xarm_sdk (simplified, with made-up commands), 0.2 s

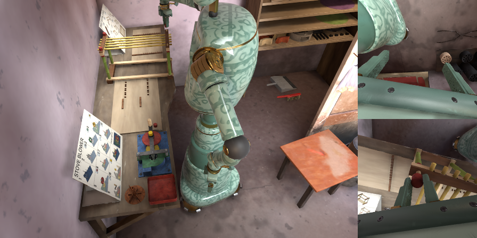R 358 -668 1123, 1 0 -100, -65 76 0, 23. L -22 360 797, 6 -4 -100, 8 100 -4, 110. Base. Camera 4 1063 2020, 12 -67 -73, -99 -13 -4
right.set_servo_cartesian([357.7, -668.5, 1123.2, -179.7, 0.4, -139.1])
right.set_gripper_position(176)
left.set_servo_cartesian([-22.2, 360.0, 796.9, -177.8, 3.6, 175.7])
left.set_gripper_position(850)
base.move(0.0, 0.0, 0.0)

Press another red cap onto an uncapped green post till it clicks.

right.set_servo_cartesian([358.3, -665.9, 1113.8, -179.7, 0.3, -139.0])
right.set_gripper_position(0)
left.set_servo_cartesian([-22.2, 360.1, 796.8, -177.8, 3.6, 175.7])
base.move(0.1, 0.3, 0.0)
